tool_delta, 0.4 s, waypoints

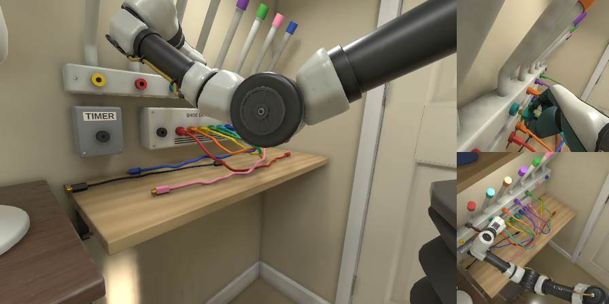R -128 -55 636, -17 83 53, 61 -33 72, 4, tips 16 33 124, 18 60 126, 7 45 62, -10 44 55, -22 42 50. Base. Camera 979, 1 20 98, 100 -3 0

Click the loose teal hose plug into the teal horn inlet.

R508502505500500500496t505523491i501479491m500500500r500500500l501499501 B500500500
